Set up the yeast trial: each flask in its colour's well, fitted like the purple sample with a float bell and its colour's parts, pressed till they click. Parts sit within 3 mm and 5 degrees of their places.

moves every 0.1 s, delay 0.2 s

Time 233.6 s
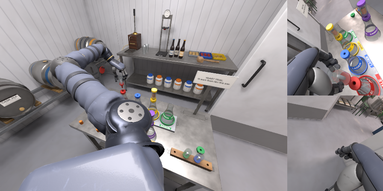C541 R626587200500600500597500526096t515488623i521606624m504606625r487607622l472604602e579553117 L461591403501600499403501524030t515476624i524432626m507431625r490457556l478458551e429541336 E575541

hold
L501501500t502487497m499506498
L501506500501500500500t502485496i499507498
L503512500t502484496i499508498m500508497
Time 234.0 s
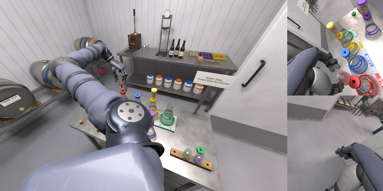C541 R626587200500600500597500526096t515488623i521606624m504606625r487607622l472604602e579553117 L461591404500600499403500523030t515476624i524432626m507431625r490457556l478458551e429541336 E575541

L502515500t502483496i499509498m500509497
L501515500t502482496i499510498m500510497
L500513500t502481495
L500511500t501482495m500509497
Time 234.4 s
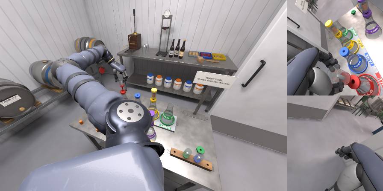C541 R626587200500600500597500526096t515488623i521606624m504606625r487607622l472604602e579553117 L461595404500600500403500523029t515476624i524432626m506431625r490457556l478458551e429543337 E575541

L500510500t501485497i498508498m500508498
L500511500t502481495i498510497m500509497
L500511500t503468489i498517495m499516494r500500501
L500511500t505457481i497522492m499521491
